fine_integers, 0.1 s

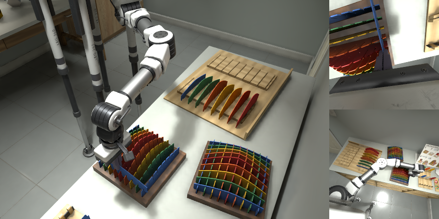R 591 -558 922, 1 0 -100, -7 -100 0, 1. Base. Camera 965 -888 1631, -37 62 -69, 85 52 1
59054,-55806,92163,31373,-1173,100,75,0,0,0

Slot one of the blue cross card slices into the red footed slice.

59055,-55805,91363,31366,-1171,96,10,-4,-4,0
